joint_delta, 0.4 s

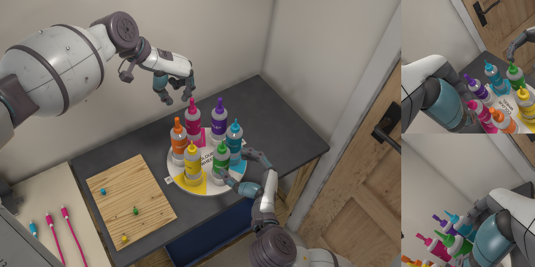R joints 23 16 -50 126 -56 -70 142, 579 46 962, 83 52 -20, 53 -85 0, 63, tips 21 16 153, 34 99 154, 9 99 154. L joints 125 47 -112 88 132 -55 -57, 751 175 1072, -1 -1 -100, -13 99 -1, 9, tips 22 -37 153, 23 -79 155, 9 -55 92. Torso joints 494. Base. Camera 129 215 1757, 58 -10 -81, -18 -98 -1

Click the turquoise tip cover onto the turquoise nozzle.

R500500500500499499500501t500500500m500501500 L467579494495505462395500t500500500i500500500m500500500 B500500500
